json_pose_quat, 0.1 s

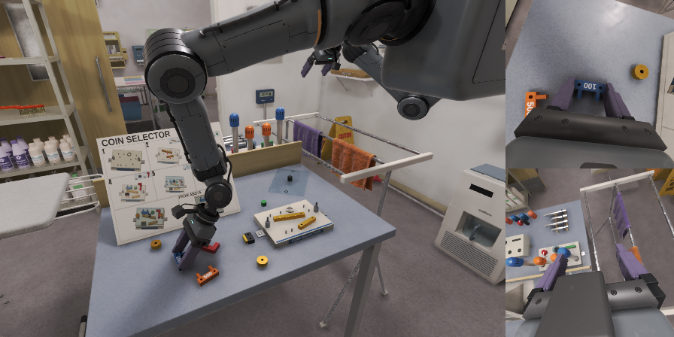R 608 -71 419, 70 0 -72, 0 -100 0, 94. L 203 610 21, -5 60 -80, 100 9 0, 54. Base. Camera -359 627 547, 83 -35 -45, -39 -92 -2
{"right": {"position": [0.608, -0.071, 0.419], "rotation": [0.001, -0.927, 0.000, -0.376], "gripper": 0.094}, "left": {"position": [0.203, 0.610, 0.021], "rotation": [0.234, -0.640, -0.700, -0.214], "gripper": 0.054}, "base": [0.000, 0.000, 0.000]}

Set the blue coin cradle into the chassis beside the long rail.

{"left": {"position": [0.203, 0.612, 0.022], "rotation": [0.190, -0.652, -0.713, -0.173], "gripper": 0.044}}
